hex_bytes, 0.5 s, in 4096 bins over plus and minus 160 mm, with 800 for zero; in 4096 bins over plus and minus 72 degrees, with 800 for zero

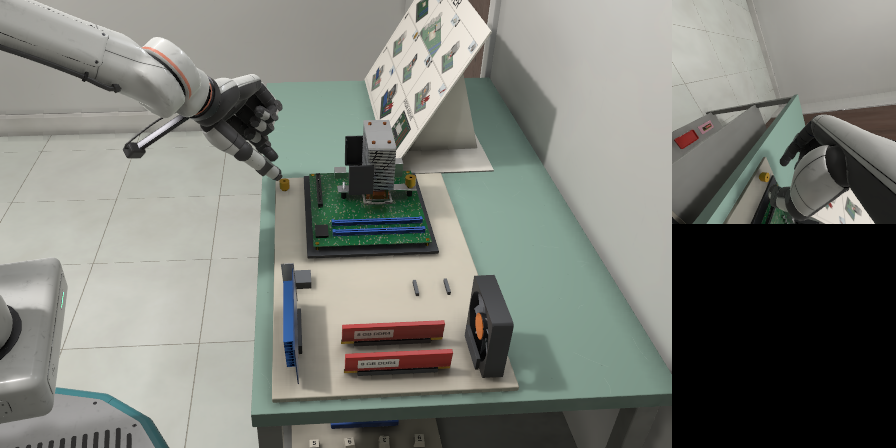R -110 575 984, 61 78 10, -16 0 99, 21, tips 22 37 176, 22 97 178, 9 62 106, -14 57 93, -30 56 84. Base. Camera 644, 0 58 81, 100 0 0

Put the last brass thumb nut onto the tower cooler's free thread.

7F57FA81B7FF804801D708008008008008008008008008008008008008008008008137FB801
